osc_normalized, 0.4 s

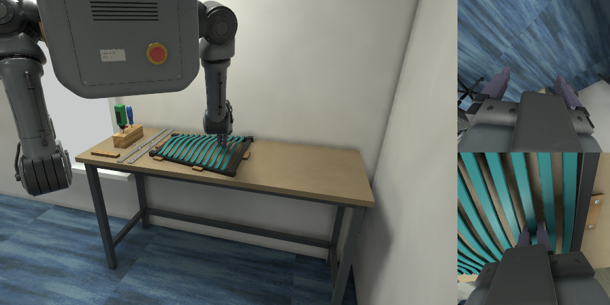R 464 -428 45, 0 0 -100, -61 -79 0, 16. L 259 294 133, 0 0 -100, 0 -100 0, 94. Base. Camera -797 54 641, 84 -34 -42, -38 -93 0

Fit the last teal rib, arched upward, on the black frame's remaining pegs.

[0.000, 0.000, 0.000, 0.000, 0.000, 0.000, 0.33, 0.000, 0.000, 0.000, 0.000, 0.000, 0.000, -1.00, 0.000, 0.000, 0.000]
